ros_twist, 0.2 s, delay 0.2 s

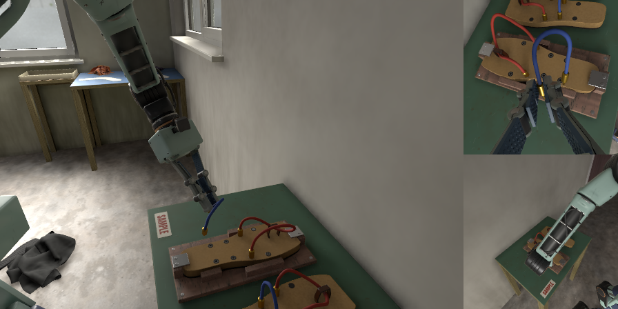R 445 239 880, 46 -41 -79, -67 -75 0, 11. Base. Camera 478 -281 1251, 3 90 -44, 100 -4 0

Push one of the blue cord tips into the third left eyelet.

twist: {linear: {x: 0.009, y: -0.032, z: -0.027}, angular: {x: -0.37, y: -0.64, z: 0.59}}
gripper: {position: 0.000}
cmd_vel: {linear: {x: 0.000, y: 0.000}, angular: {z: 0.00}}
